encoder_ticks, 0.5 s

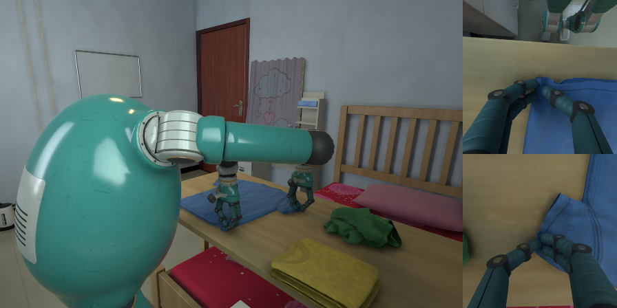R joints 82 57 -74 76 87 -78 -51, 560 -275 837, 0 0 -100, 5 100 0, 4, tips 0 -11 145, 12 10 145, -12 10 146. L joints 102 4 -87 94 83 -78 18, 270 -162 838, 0 0 -100, 5 100 0, 6, tips 0 12 145, 12 -11 147, -12 -10 147. Torso joints 463. Base. Camera -298 -691 1273, 72 65 -24, 67 -74 1
2976,2698,1207,2913,3041,1162,1468,4,0,-11,145,12,10,145,-12,10,146,3205,2095,1061,3112,2995,1162,2256,6,0,12,145,12,-11,147,-12,-10,147,463,0,0,2048

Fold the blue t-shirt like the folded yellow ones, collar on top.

2976,2694,1205,2911,3038,1162,1471,0,0,-2,145,12,3,147,-12,4,147,3201,2098,1058,3114,2992,1166,2255,0,0,12,145,12,-1,147,-12,0,147,463,0,0,2048
